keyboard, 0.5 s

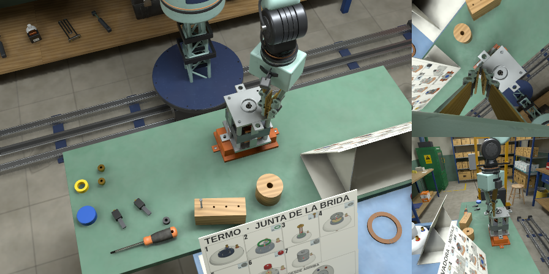R 154 1065 763, 0 100 0, -81 -1 59, 7. Base. Camera 1286, -2 85 53, 100 3 0

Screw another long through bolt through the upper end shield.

> a1 e45 x7
